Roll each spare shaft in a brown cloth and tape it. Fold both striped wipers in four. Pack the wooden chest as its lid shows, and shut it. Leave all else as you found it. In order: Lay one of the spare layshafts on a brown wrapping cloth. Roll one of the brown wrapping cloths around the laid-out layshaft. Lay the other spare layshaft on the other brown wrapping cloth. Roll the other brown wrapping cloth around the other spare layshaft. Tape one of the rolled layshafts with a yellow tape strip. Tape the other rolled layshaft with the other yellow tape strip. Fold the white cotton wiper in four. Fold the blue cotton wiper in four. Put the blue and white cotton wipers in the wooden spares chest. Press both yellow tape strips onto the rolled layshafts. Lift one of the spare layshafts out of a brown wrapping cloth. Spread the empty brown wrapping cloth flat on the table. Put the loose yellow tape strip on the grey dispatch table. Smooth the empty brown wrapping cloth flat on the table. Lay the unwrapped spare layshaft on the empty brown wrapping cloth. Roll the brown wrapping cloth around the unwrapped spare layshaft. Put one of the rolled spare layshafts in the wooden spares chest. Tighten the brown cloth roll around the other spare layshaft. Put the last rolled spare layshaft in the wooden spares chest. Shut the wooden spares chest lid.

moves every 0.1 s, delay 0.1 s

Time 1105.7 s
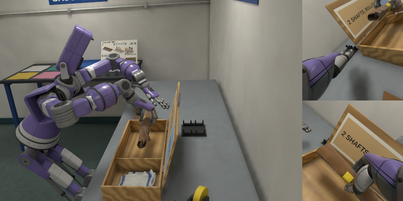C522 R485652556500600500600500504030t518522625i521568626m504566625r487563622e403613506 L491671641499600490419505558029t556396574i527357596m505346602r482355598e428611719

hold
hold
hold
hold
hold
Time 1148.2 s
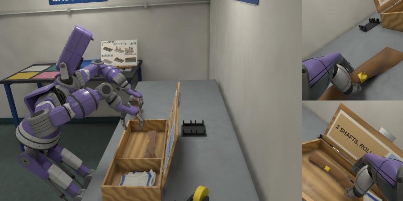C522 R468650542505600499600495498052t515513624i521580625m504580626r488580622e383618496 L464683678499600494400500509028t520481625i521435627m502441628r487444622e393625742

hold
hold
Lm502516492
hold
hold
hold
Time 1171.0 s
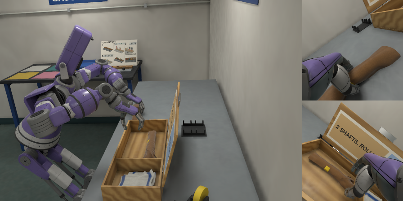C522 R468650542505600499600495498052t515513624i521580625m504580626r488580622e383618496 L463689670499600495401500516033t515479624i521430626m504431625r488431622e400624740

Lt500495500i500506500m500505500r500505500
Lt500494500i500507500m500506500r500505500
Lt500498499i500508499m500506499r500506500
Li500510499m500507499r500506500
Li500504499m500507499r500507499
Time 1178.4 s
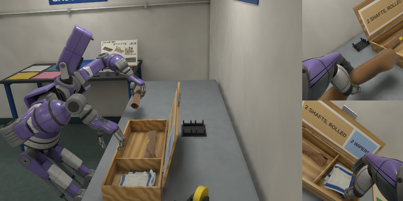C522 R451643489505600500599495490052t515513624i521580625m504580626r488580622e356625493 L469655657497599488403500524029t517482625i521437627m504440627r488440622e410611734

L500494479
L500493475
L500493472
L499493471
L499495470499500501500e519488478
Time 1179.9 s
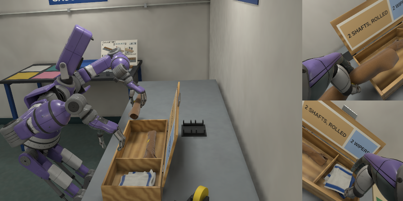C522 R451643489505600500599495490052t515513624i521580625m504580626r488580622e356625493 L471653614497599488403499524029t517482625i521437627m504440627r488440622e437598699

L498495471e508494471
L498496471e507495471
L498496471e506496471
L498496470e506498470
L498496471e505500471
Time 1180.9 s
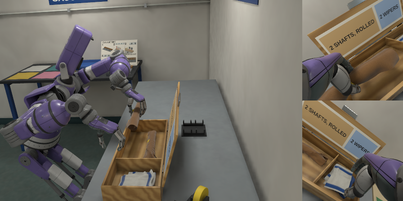C522 R451643489505600500599495490052t515513624i521580625m504580626r488580622e356625493 L471654583497599488403499524028t517482625i521437627m504440627r488440622e444597669

L497498471e499502470
L497499472499499500500e498503471
L496500472e497504470
L495503472e497507471
L495508475500500500500e499514473
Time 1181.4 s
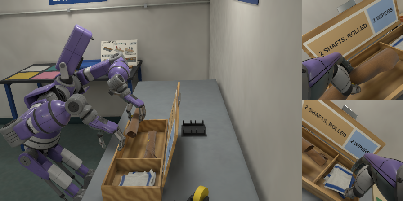C522 R451643489505600500599495490052t515513624i521580625m504580626r488580622e356625493 L470656570497599488403499523028t517482625i521437627m504440627r488440622e444598657

L496514480501500499500e501520478
L498519485e503526482
L498522489e503526486
L498523494500500500500e504527493
L498524497501500500500e503528495
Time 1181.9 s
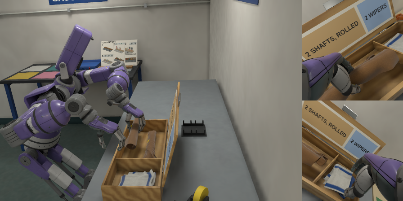C522 R451643489505600500599495490052t515513624i521580625m504580626r488580622e356625493 L469667559497599489403500523029t517482625i521437627m504439627r488440622e445612645

L499522500e503528496
L499519500e502526497
L499513500e502521500
L500506500m500514494e501514500
L499502501501501500500e500507499
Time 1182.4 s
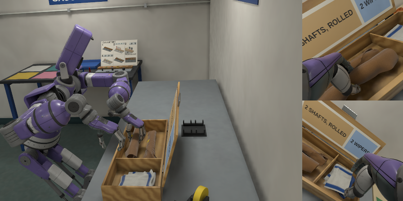C522 R451643489505600500599495490052t515513624i521580625m504580626r488580622e356625493 L469678558497600490403500523028t517482625i521437627m504440627r488440622e446624645

Le500500500
L499496501500500500500
Li499525491
hold
L499495500
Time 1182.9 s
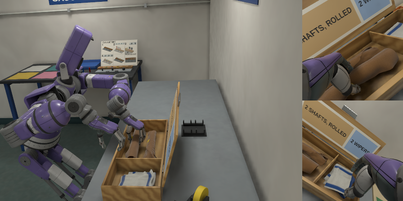C522 R451643489505600500599495490052t515513624i521580625m504580626r488580622e356625493 L469680559498600491403500523028t517482625i523437627m503440627r488440622e446626645

Lt502459487
Lm501514494
hold
hold
hold
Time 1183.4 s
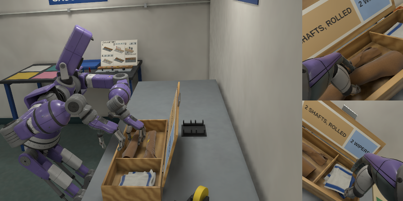C522 R451643489505600500599495490052t515513624i521580625m504580626r488580622e356625493 L469680558498600491403500523028t516483625i528439627m503440627r488439623e446626645

L500497500
L500499500501499500500
L500503501501498500500e499511497
L500504501501497500500e498516495
L500506501501497500500
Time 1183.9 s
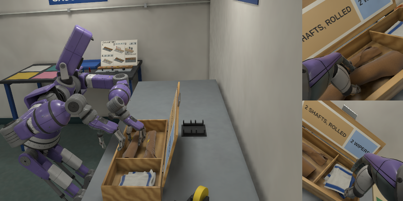C522 R451643489505600500599495490052t515513624i521580625m504580626r488580622e356625493 L469682558498600492402500521028t516483625i528439627m503440627r488439623e446630644

L500505500501497500500
L499504500501498500500e498510496
L500501500501498500500
hold
hold
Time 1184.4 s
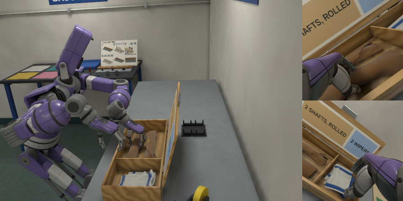C522 R451643489505600500599495490052t515513624i521580625m504580626r488580622e356625493 L469686559498600494402499517028t516483625i528439627m503440627r488439623e445634642

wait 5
L500495501
hold
hold
hold
L499500500500500500500t502463490i492520492m501513494r500506498
Lt501473494i494511495m501503496r500499498
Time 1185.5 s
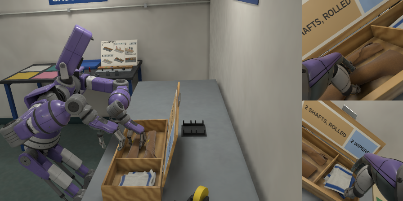C522 R451643489505600500599495490052t515513624i521580625m504580626r488580622e356625493 L470686559499600495401500517028t516483625i528439627m503440627r488439623e445634642

Lt500489498i495496498m501492498r500492499
Lt499496499i499490499m500485500r500489499
Li498491498m500489498r500490500
Li498494498m500494498r500493499
Lm500500499r500498500
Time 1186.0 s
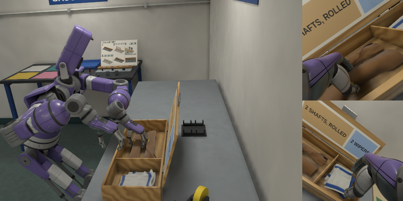C522 R450643489505600500599495490052t515513624i521580625m504580626r488580622e356625493 L470686559499600494401500517037t515479624i521428625m504427625r487427622e445634642

L500501501t500499500i500500501r500501500
Lt500495500i500500501m500500501r500505500
Lt501490499i500504500m501500500
Lt501485497i500507499m500502499
Lt500489498i500505499r500503500
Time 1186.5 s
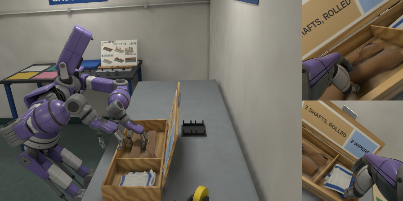C522 R450643489505600500599495490052t515513624i521580625m504580626r488580622e356625493 L469686559499600494401500517035t515477624i521427625m504427625r487428622e445634642

Lt500492499i500503500m500501500
Lt500494499i500502500
Lt500495499i500501500
Lt500496499
Lt500500499i500498500m500497500r500499500
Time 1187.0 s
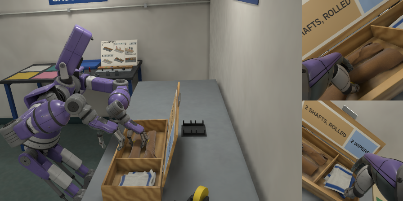C522 R450643489505600500599495490052t515513624i521580625m504580626r488580622e356625493 L469686559499600495401500517035t515477625i521427625m504427625r487429622e445634642

Lt500506500i500494500m500494500r500494500
Lt500509500i500493500m500493500r500491500
Lm500495500
Li500497500
hold
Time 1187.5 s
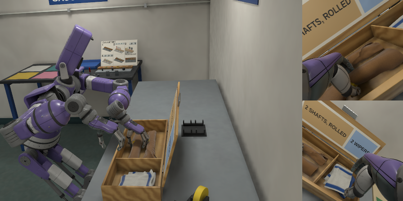C522 R450643489505600500599495490052t515513624i521580625m504580626r488580622e356625493 L470686559499600495401500517050t515486624i521420625m504420625r487420622e445634642

hold
hold
Lm500499500
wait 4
Lm500499501
hold
L501500500
hold
hold
L500496500
L500492500m500499499
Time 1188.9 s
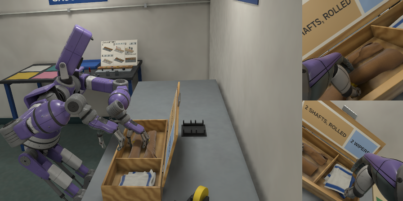C522 R450643489505600500599495490052t515513624i521580625m504580626r488580622e356625493 L470686559499600495401500517052t515487624i521420625m504420626r487420622e445634642

L500490500
L500490500m500500499
L499490500
L499491500
L500494500
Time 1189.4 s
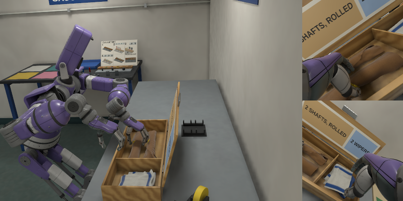C522 R450643489505600500599495490052t515513624i521580625m504580626r488580622e356625493 L469681559499600494401500517052t515487624i521420625m504419625r487420622e445632642

hold
hold
hold
L500496500
L500492500
L500487500
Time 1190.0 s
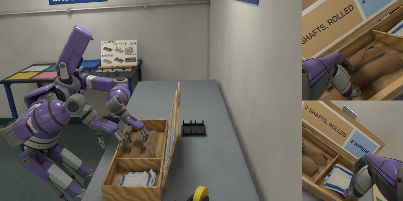C522 R450643489505600500599495490052t515513624i521580625m504580626r488580622e356625493 L469679559499600495401500517052t515487624i521420625m504419625r487420622e445631642

L501484500
L501480501500501500500
L501478503
L501478506501501499500e502484506
L501478508501502498500e502479507
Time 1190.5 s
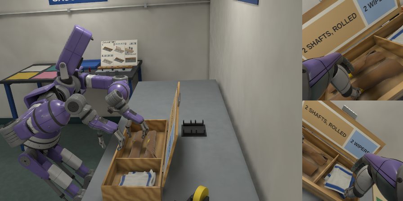C522 R450643489505600500599495490052t515513624i521580625m504580626r488580622e356625493 L470669560499600495402500518052t515487624i521420625m504419625r487420622e446625643

L500480512e503476512
L501483516500502499500e505483518
Re501502500 L501487519500502499500e505489520
L501487520500502499500
L501488521500502499500
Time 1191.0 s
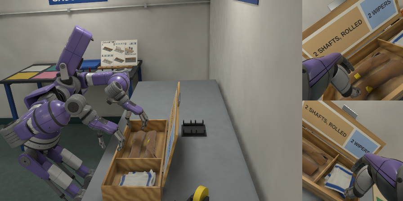C522 R450643489505600500599495490052t515513624i521580625m504580626r488580622e356625493 L470660567502600495402503521052t515487624i521420625m504419625r487420622e447617652

L501493522501502500500
L502493520
L501495517501501500500
L501497513500501499500
L500498510
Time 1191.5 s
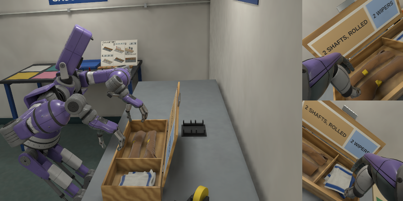C522 R450643489505600500599495490052t515513624i521580625m504580626r488580622e356625493 L470657577502600496403503524052t515487624i521420625m504419625r487420622e449616660

hold
hold
L500500500
hold
R501499500t500504500i500497500m500497500r500497500
R503497502499500499500t500506500i500495500m500495500r500495500 L501499503
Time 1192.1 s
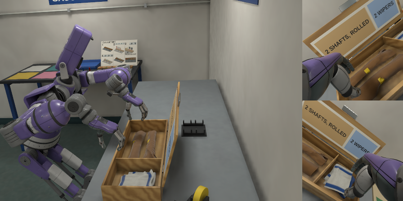C522 R450643489505600500599495490052t515513624i521580625m504580626r488580622e356625493 L470656579503600496403504524052t515487624i521420625m504419625r487420622e449616663

R505494503499500498500i500495500m500495500r500495500 L501499507500501500500
R509490505499499497500t500505500i500495500m500495500r500495500 L502498512
R513487507500499496500t500502500i500498500m500499500 L502497516500502500500
R517484508500499495500t501512498i500493499m500496499 L503496520500502500500e500495521
R518482509499498494500t500502500i500499500m500498500 L503497523500502500500
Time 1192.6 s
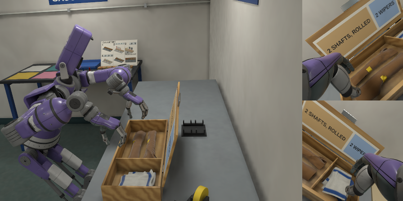C522 R455638491510600499599490491039t515520624i521574625m504574626r488573622e359623493 L471655585503600495404504526052t515487624i521420625m504419625r487420622e449616670

R519481510499498494500t501510498i500494499m500496499 L503497523500502500500
R520481510499498494500t500495501i500502501m500501501 L503497524500502500500
R520482510499499494500m500501500 L503497524500502500500
R520483510499499494500t499494501 L503498524500502500500
R520483511499498494500i500501500 L503498524500503500500
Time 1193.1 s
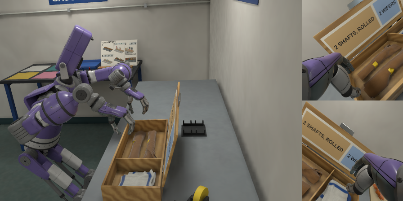C522 R464630496519598498598481494033t515524624i521571626m504572625r488573622e365621493 L472654596503600495404505529052t515487624i521420625m504419625r487420622e448616681

R520483510500498494500 L503498523
R521483511500499494500 L503498523500502500500
R521483510501501494500 L503498524501502500500
R520484511501502494500 L503499524500502500500e492500524
R519483510502502494500 L502499523500502500500e491499525
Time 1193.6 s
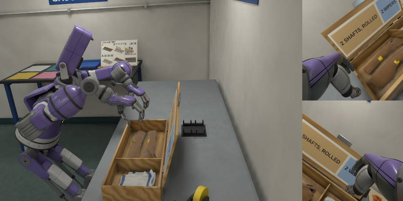C522 R475621502529596499596471495036t515522624i521572626m504572625r488573622e374618494 L473653608503600495406505533052t515487624i521420625m504419625r487420622e444618694

R519482511502502494500 L502499524500503500500
R519482510502503494500 L503499524500503499500
R520482511502503494500 L503501524500503499500
R520483511502503495500 L502501523499503500500
R520484511502502495500 L502501524499503500500
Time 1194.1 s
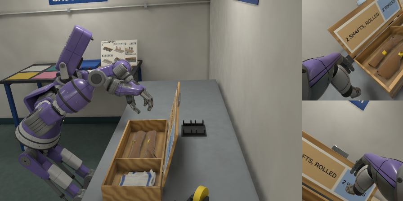C522 R485612508539592501592462490036t515522624i521572626m504572625r488573622e382615496 L473652620504600495408506538052t515487624i521420625m504419625r487420622e438619707

R521485511501502494500 L503501524500503500500
R522487512502503493500 L503501524500503500500
R523489513502503493500 L502501524499503500500
R524493513502503494500 L502501524499503500500e482500522
R525495513502502495500 L502501524500503500500
